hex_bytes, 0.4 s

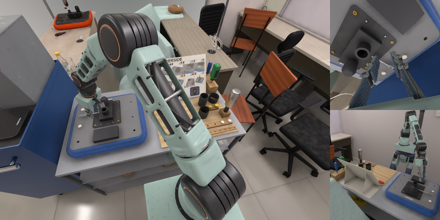R -395 604 466, -30 95 11, -35 0 -94, 33. Base. Camera 774, 0 78 62, 100 0 0

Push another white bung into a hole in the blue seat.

BBB52F6CF8428048C2C36800800800
